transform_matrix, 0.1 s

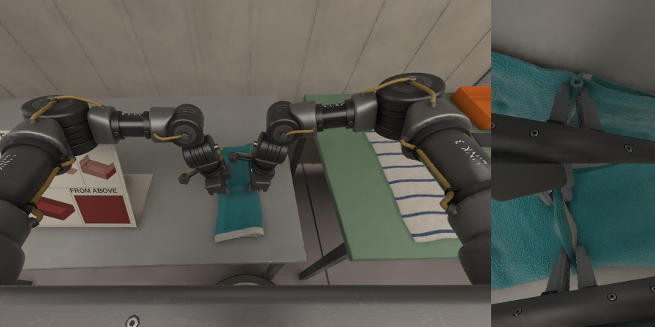R 461 -17 820, -1 23 -97, 100 8 1, 11. L 453 66 820, 1 -23 -97, 100 7 0, 12. Base. Head 0 55. Camera 121 0 1440, 58 0 -82, 0 -100 0
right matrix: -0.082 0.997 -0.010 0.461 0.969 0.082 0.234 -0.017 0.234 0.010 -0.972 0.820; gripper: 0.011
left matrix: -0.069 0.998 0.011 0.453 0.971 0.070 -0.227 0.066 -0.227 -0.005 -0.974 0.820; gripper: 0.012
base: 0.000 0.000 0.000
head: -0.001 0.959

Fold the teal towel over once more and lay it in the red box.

right matrix: -0.080 0.997 -0.012 0.461 0.970 0.081 0.231 -0.018 0.231 0.007 -0.973 0.822; gripper: 0.006
left matrix: -0.068 0.998 0.011 0.453 0.972 0.069 -0.225 0.067 -0.225 -0.005 -0.974 0.822; gripper: 0.006
